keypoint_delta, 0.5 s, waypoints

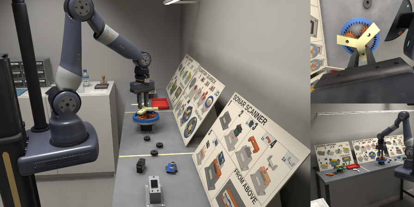R -64 410 1130, 0 100 0, -83 0 -56, 23. Base. Camera 529, 0 33 94, 100 1 0

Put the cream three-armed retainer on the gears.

R501502501492500495506500504 B500500500
